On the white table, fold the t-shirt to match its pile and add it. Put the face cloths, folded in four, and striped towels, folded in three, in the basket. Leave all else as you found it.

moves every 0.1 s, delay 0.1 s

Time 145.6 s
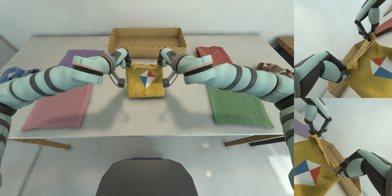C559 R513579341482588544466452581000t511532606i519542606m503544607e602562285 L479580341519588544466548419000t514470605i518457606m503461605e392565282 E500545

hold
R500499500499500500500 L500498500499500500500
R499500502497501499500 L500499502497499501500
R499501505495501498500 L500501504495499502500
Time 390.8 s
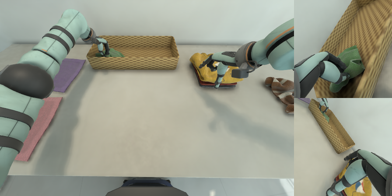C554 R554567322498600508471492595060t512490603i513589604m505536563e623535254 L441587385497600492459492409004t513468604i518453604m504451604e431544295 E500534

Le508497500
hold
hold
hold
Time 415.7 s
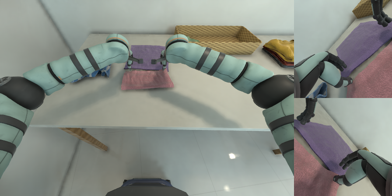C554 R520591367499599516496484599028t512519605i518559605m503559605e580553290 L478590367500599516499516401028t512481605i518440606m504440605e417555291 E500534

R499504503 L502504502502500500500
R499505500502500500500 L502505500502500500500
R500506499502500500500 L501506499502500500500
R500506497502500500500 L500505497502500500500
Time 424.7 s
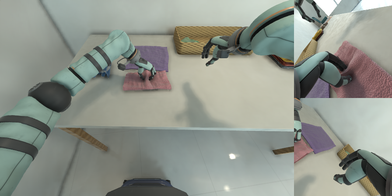C554 R556562339498598520489480597024t513521605i518558605m503558605e618536263 L498596350501600500400501495023t513477604i518443605m504440605e431561294 E500534

Lt500507500i500494500m500497500
Lt500507500i500494500m500497500
hold
Lt500502501i500498501
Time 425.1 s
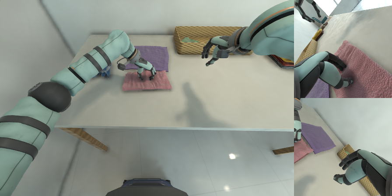C554 R556562339498598520489480597024t513521605i518558605m503558605e618536263 L498596350500600500400500495034t513484604i518438605m504438604e431561294 E500534

Lt500492499i500504499m500501500
Lt501484497i500510498m500504499
Lt502479495i500513497m500506499
Lt502483496i500511498m500506499
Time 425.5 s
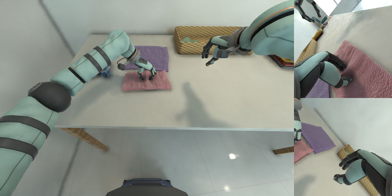C554 R556562339498598520489480597024t513521605i518558605m503558605e618536262 L498596350500600500400500495017t513472602i518445604m504441604e431561293 E500534

Lt501489497i500508499m500505500
Li500508499m500505500
L499501499t500492498i500508498m500506500
Lt500491497i499509497m500506499
Lm500506499
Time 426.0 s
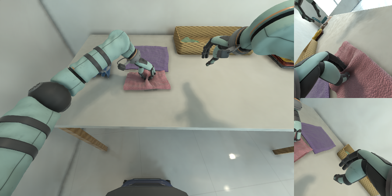C554 R556562339498598520489480597024t513521605i518558605m503558605e618536263 L498596350501600500400501495009t514468602i518448604m504444604e431561294 E500534

L498502499t501490497m500506499
Lt501489496i500510497
Lt501488496m500506498
Li500510497
Lm500507498
Lt501488495i500511496
L498501499
hold
hold
L498502499t501488495
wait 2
L498501499
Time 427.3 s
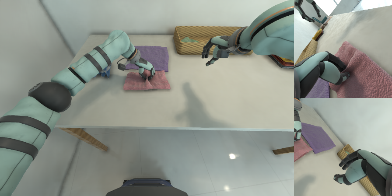C554 R556562339498598520489480597024t513521605i518558605m503558605e618536263 L498596350501600500400501495007t514467602i518449604m503446605e431561294 E500534

hold
L498502499
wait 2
L499496499
L498493499
L498487499500501500500
L499481498t501487495
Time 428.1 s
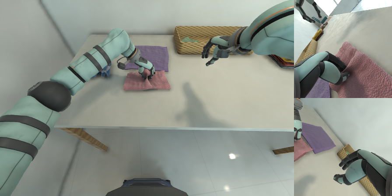C554 R556562339498598520489480597024t513521605i518558605m503558605e618536262 L498594350500600500400500496006t514467602i518449604m503447605e431559293 E500534

L499478497m501506498
L499479498
L499484499i499511496
L499488499
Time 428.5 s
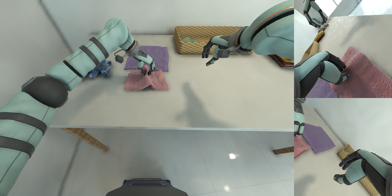C554 R556562339498598520489480597024t513521605i518558605m503558605e618536262 L498587349500600500400500496006t514467602i518449604m504447605e431556294 E500534

hold
L499497498
hold
hold
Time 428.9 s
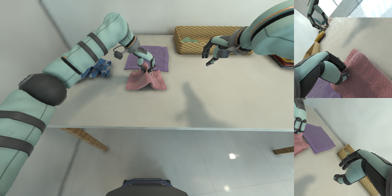C554 R556562339498598520489480597024t513521605i518558605m503558605e618536262 L498584349500600500400500496006t514467602i517449604m504448605e431554294 E500534

L499493499
L499486499
L499478499
L498473498
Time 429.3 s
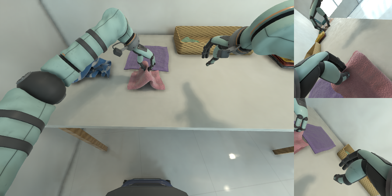C554 R556562339498598520489480597024t513521605i518558605m503558605e618536262 L498580349500600500400500496006t514467602i517449604m504448605e431553294 E500534

L497471498500499500500
L496471498500497500500
L493472497500494499500
L489475497501490497500
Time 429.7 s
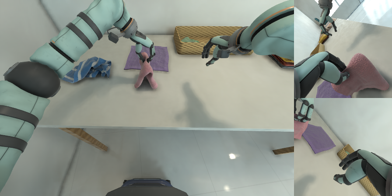C554 R556562339498598520489480597024t513521605i518558605m503558605e618536262 L496567349501600500400501491006t514467602i517449604m504448605e429545295 E500534

L485478496501487496500
L482480495501487497500
L480481494501487497500
L480484494501487496500
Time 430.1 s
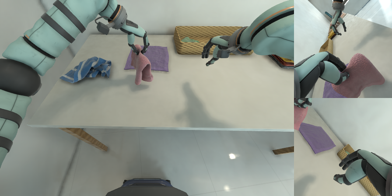C554 R556562339498598520489480597024t513521605i518558605m503558605e618536262 L489558348505600503404506472006t513467602i517449604m504447605e418543292 E500534

L481487495501488496500
L483489495501488497500t502487495m500507497
L485492496501487497500i500511496
L486493496503487497500
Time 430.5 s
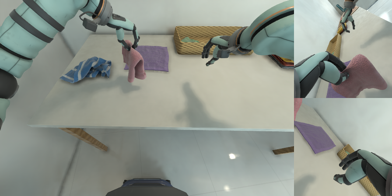C554 R556562339498598520489480597024t513521605i518558605m503558605e618536262 L482554346510599506412511454006t512467602i517449604m504447605e408542288 E500534

L486493496503488498500e483496491
L487494496503488498500
L487494496504488498500
L487494496504488498500
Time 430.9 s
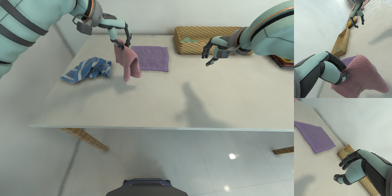C554 R556562339498598520489480597024t513521605i518558605m503558605e618536262 L477552346511599512421516440005t511466602i518450604m504447605e402541285 E500534

L487494496503488497500
L487495496503487497500
L488495496504487498500
L488495496504488498500
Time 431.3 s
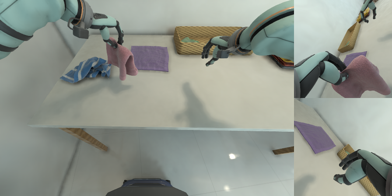C554 R556562339498598520489480597024t513521605i518558605m503558605e618536262 L471550345512597520435523427005t510466602i518450604m504447605e395539281 E500534

L489495496503488498500
L489495496503487498500
L489496497504487498500i499511496
L489496497504488498500
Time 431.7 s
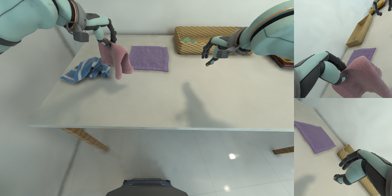C554 R556562339498598520489480597024t513521605i518558605m503558605e618536262 L465549344510595528453529417005t509466602i517450604m504447605e389537276 E500534

L490496496504488497500
L490497496504487497500
L490497497503487498500
L490497498503488498500
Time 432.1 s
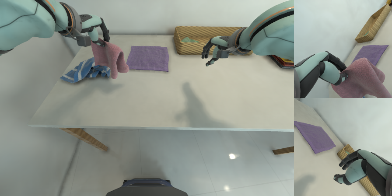C554 R556562339498598520489480597024t513521605i518558605m503558605e618536262 L462548343508594534469535412005t509466602i517451604m504447605e387537274 E500534

L491497497504488498500
L492498497504488498500
L493498498503489498500
L494498498502490498500
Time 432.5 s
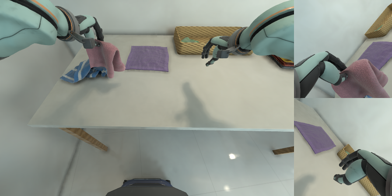C554 R556562339498598520489480597024t513521605i518558605m503558605e618536262 L457547343504591541488541410005t508466602i517451604m504447605e387536273 E500534

L495498498502492499500
L497498498502495500500
hold
L499498499500499500500
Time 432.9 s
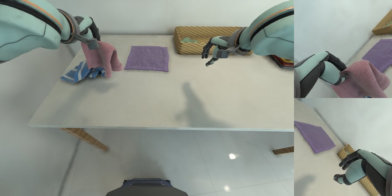C554 R556562339498598520489480597024t513521605i518558605m503558605e618536262 L456547343501590543496543410004t508466601i517451604m504447605e387535273 E500534

hold
hold
hold
hold
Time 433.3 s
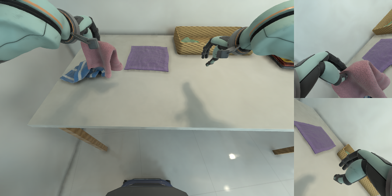C554 R556562339498598520489480597024t513521605i518558605m503558605e618536262 L455547343501590543497543410004t508466601i517451604m504447605e387535273 E500534

L501499498
hold
hold
L500498499
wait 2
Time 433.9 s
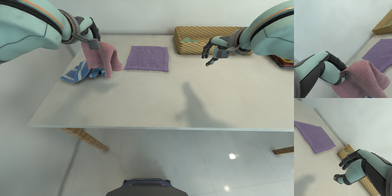C554 R556562339498598520489480597024t513521605i518558605m503558605e618536262 L456547342501590543497543410004t508466601i517451604m504447605e387535274 E500534

hold
hold
hold
B501498500
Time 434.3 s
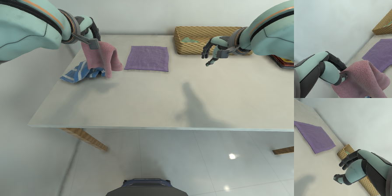C554 R556562339498598520489480597024t513521605i518558605m503558605e618536262 L456547342501590543497543410004t508466601i517451604m504447605e387535274 E500534

B503492500
B505484500
L504499500500500500500 B507477499
B510470499
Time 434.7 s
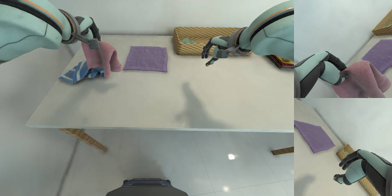C554 R556562339499598520489480597024t513521605i518558605m503558605e619536263 L456548343501590543497543410004t508466601i517451604m504447605e389535274 E500534

B513462499
B514456498
B516451498
B518446498
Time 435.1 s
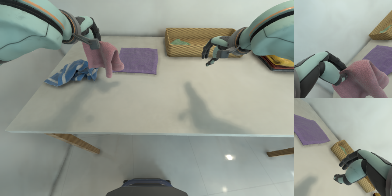C554 R556562339498598520489480597024t513521605i518558605m503558605e622536263 L456548343501590543497543410004t508466601i517451604m504447605e391535275 E500534

B519442498
B520439498
B521436498
B522434498
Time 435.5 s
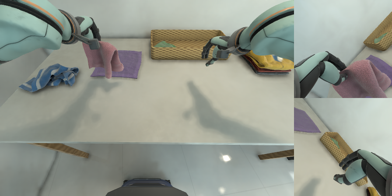C554 R556562339498598520489480597024t513521605i518558605m503558605e622536264 L456548343501590543497543410004t508466601i517451604m504447605e391535275 E500534

B522434498
B521435498
B521436498
B521438498
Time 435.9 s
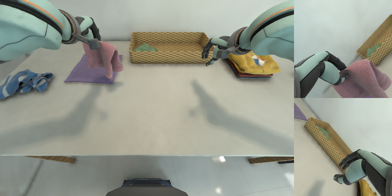C554 R556562339498598520489480597024t513521605i518558605m503558605e622536263 L456548342501590543497543410004t508466601i517451604m504447605e391535275 E500534

B519441498
B518445498
B516450498
B514456498
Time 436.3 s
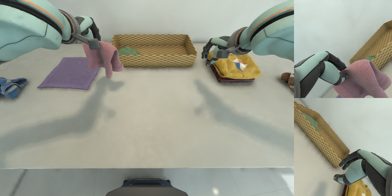C554 R556562339498598520489480597024t513521605i518558605m503558605e617536262 L456547342501590543497543410005t508466601i517451604m504447605e387535273 E500534

B513462499
L497498498 B511468499
B508476499
B505483499
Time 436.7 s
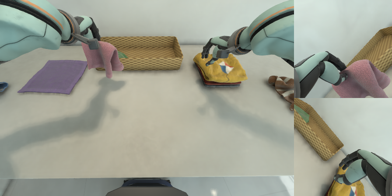C554 R555562339498598520489480597024t513521605i518558605m503558605e617536262 L456547342501590543497543410005t508466601i517451604m504447605e386535273 E500534

B503491500
hold
hold
hold
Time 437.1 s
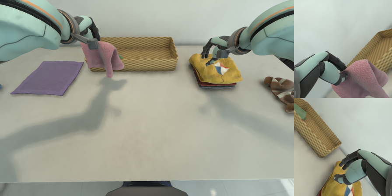C554 R555562339498598520489480597024t513521605i518558605m503558605e617536262 L455547342501590543497543410005t508466601i517451604m504447605e386535273 E500534

hold
hold
hold
hold
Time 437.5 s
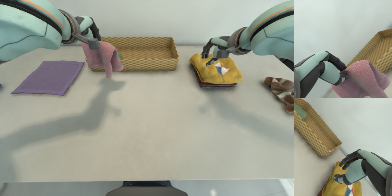C554 R556562339498598520489480597024t513521605i518558605m503558605e618536262 L456547343501590543497543410005t508466601i517451604m504447605e387535274 E500534

hold
hold
hold
hold
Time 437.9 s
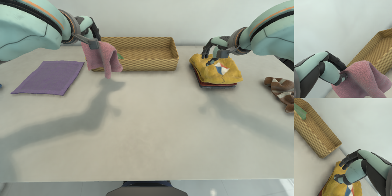C554 R556562339498598520489480597024t513521605i518558605m503558605e618536262 L456547343501590543497543410005t508466601i517451604m504447605e387535274 E500534

hold
hold
hold
hold
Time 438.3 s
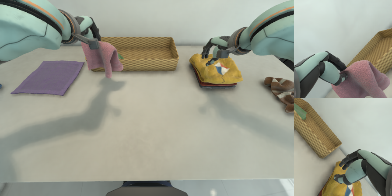C554 R556562339498598520489480597024t513521605i518558605m503558605e618536262 L456547343501590543497543410005t508466601i517451604m504447605e387535274 E500534

hold
hold
hold
hold
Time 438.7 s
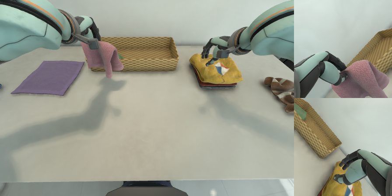C554 R556562339498598520489480597024t513521605i518558605m503558605e618536262 L456547343501590543497543410005t508466601i517451604m504447605e387535274 E500534

hold
hold
hold
hold
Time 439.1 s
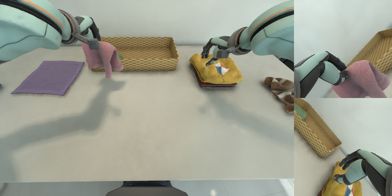C554 R556562339498598520489480597024t513521605i518558605m503558605e618536262 L456547343501590543497543410005t508466601i517451604m504447605e387535274 E500534

hold
hold
hold
hold
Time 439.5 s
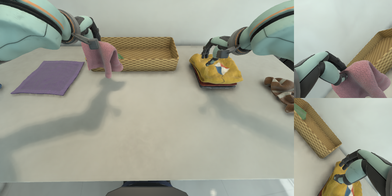C554 R556562339498598520489480597024t513521605i518558605m503558605e618536262 L456547343501590543497543410005t508466601i517451604m504447605e387535274 E500534

hold
hold
hold
hold
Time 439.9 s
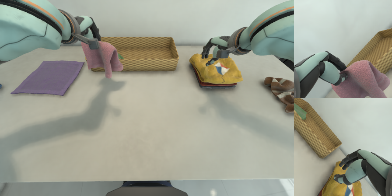C554 R556562339498598520489480597024t513521605i518558605m503558605e618536262 L456547343501590543497543410005t508466601i517451604m504447605e387535274 E500534

hold
hold
hold
hold
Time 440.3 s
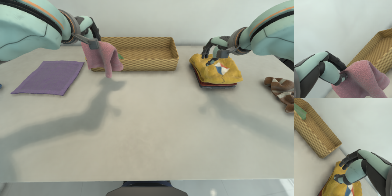C554 R556562339498598520489480597024t513521605i518558605m503558605e618536262 L456547343501590543497543410005t508466601i517451604m504447605e387535274 E500534

hold
hold
hold
L500496503501500500500
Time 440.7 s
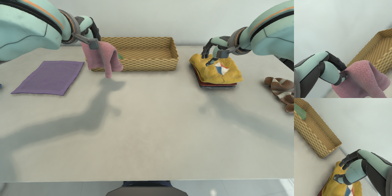C554 R556562339498598520489480597024t513521605i518558605m503558605e618536262 L456547343501590543497543410005t508466601i517451604m504447605e387535274 E500534

L501493509502500500500
L502491516503499500500
L502489521504499500500
L503488526505499500500
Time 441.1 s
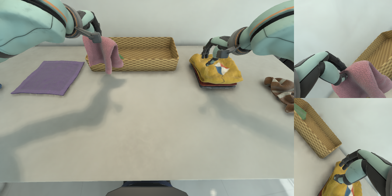C554 R556562339498598520489480597024t513521605i518558605m503558605e618536262 L457544350501589546497546411004t508466601i517451604m504447605e390536277 E500534

L503487529506499499500
L503489530507499499500
L503492531507499500500
L503495531507499500500
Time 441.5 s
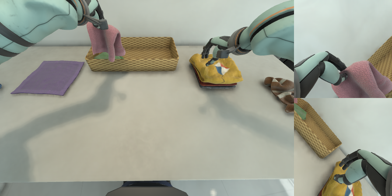C554 R556562339498598520489480597024t513521605i518558605m503558605e618536262 L458540364501584554499554416004t508466601i517451605m504446606e397538282 E500534

L504498531508500500500i500511496
L504500532509501500500
L504502533509501499500e517508510
L504504534509501499500t507487496
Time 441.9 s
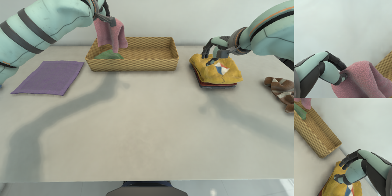C554 R556562339498598520489480597024t513521605i518558605m503558605e618536262 L460541379501578563498563422004t508465601i517451605m504446606e404542286 E500534

L505505533509502500500
L505506532509502500500m499509497
L503507530509502499500i500512495
L502509528509502499500m500510496
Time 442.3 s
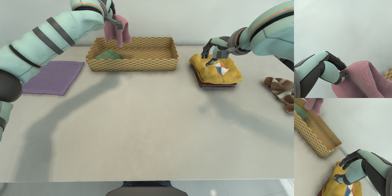C554 R556562339498598520489480597024t513521605i518558605m503558605e618536262 L462544394503570571497571430004t508465602i518450605m503446606e412546290 E500534

L501511526509502499500t506487495i499513495
L501516524509502499500
L500521521509502500500
L500523517508502500500
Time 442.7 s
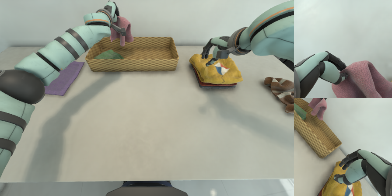C554 R556562339498598520489480597024t513521605i518558605m503558605e618536262 L463551406506560579495580440004t509465602i518450605m504446606e421552293 E500534

L500522514507502499500
L499517509505502499500
L499513505503501500500
L499506501
